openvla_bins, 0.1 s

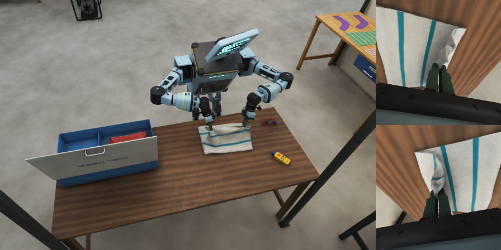R 161 24 1751, 26 79 55, -14 -53 83, 4. L 400 0 1785, -21 84 49, 20 53 -82, 5. Base. Camera 1488, 3 -66 -75

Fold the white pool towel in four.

128 126 135 127 128 128 0 127 127 135 128 128 128 6 128 128 128
